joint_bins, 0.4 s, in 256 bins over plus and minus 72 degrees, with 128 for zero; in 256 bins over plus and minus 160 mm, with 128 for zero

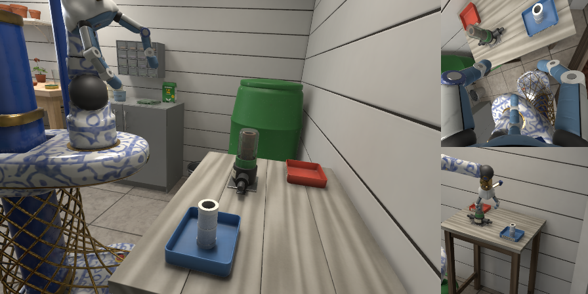R joints 71 -4 -7 107 30 76 80, 245 -316 1126, 49 6 -87, -84 -24 -49, 88, tips 0 -52 147, 45 26 147, -45 26 147. Torso joints 486. Camera 348 -800 1150, 17 93 -32, 99 -15 7

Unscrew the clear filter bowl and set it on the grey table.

90 152 131 101 105 132 194 158 128 128 128 128 128 128 128 128 128 128
